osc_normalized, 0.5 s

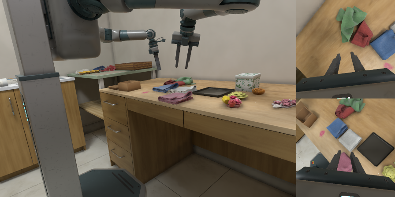R 523 -199 901, 17 38 -91, 59 -78 -21, 40. L 732 213 865, 18 -4 -98, -58 -81 -7, 42. Base. Camera -209 -832 962, 59 77 -23, 78 -62 -9

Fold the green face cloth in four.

[0.000, 0.000, 0.000, 0.000, 0.000, 0.000, 0.38, 0.057, -0.006, -0.032, 0.094, 0.006, -0.465, 0.34, 0.000, 0.000, 0.000]
